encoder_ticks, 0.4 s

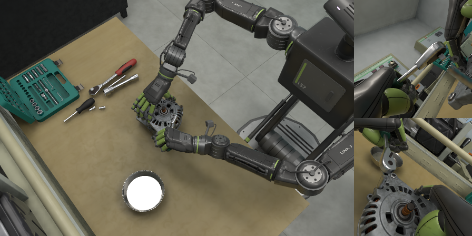R joints 80 80 -84 109 70 -45 33, 505 -356 849, 11 11 -99, 99 10 12, 96, tips 21 -30 115, 28 107 123, -2 112 123, -22 116 116, -39 123 84. L joints 79 -2 -97 67 147 28 -78, 616 -237 904, 68 -47 -56, -26 55 -79, 0, tips 24 -67 106, 21 -45 62, 6 -40 64, -10 -39 62, -18 -34 50. Torso joints 298. Camera 855 180 1968, -30 -37 -88, -76 65 -1
2957,2955,1095,3290,2845,1535,2422,96,21,-30,115,28,107,123,-2,112,123,-22,116,116,-39,123,84,2944,2026,941,2812,3726,2368,1161,0,24,-67,106,21,-45,62,6,-40,64,-10,-39,62,-18,-34,50,298

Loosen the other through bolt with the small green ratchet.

2955,2954,1093,3288,2845,1534,2424,96,17,-10,123,31,91,127,0,97,125,-26,100,120,-39,123,84,2947,2024,939,2812,3731,2368,1159,0,26,-84,90,20,-40,60,6,-40,64,-11,-41,58,-16,-36,49,298
